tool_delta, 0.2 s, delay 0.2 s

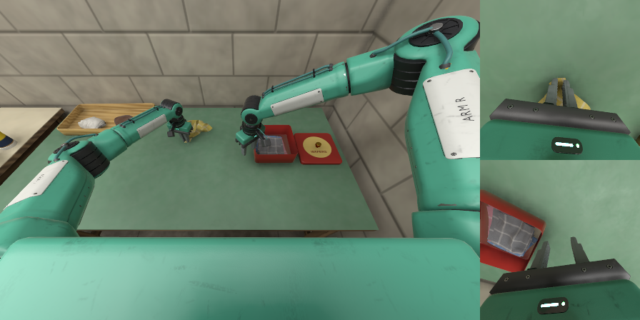R 37 532 435, -3 100 5, -77 1 -64, 44. L -296 651 601, 2 100 5, -97 1 26, 11. Base. Head 0 54. Camera 665, 0 81 58, 100 0 0

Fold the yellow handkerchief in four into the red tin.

R500500500 L501496503499500500494 B500500500
